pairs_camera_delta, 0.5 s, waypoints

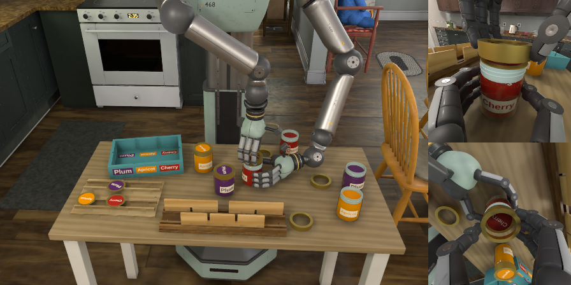R 132 41 1360, 0 85 52, -44 47 -77, 64, tips 0 -39 144, 23 36 147, 0 43 147, -23 36 147. L 136 105 1397, -96 22 -17, -26 -54 80, 63, tips 0 42 145, 23 -38 147, 0 -39 147, -23 -39 147. Base. Camera 1703, -2 -84 -55

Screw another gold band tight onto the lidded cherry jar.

R: position x=+5 y=+13 z=+8 rotation rx=+0.1 ry=+0.0 rz=+0.1 grip=-15 thumb thumb_x=+0 thumb_y=+36 thumb_z=-11 index index_x=+0 index_y=-21 index_z=-5 middle middle_x=+0 middle_y=-26 middle_z=-4 ring ring_x=+0 ring_y=-20 ring_z=-4 | L: position x=+0 y=+0 z=+0 grip=-15 thumb thumb_x=+0 thumb_y=-37 thumb_z=-11 index index_x=+0 index_y=+22 index_z=-4 middle middle_x=+0 middle_y=+21 middle_z=-4 ring ring_x=+0 ring_y=+23 ring_z=-4 | base forward=+0 left=+0 turn_left=+0.0
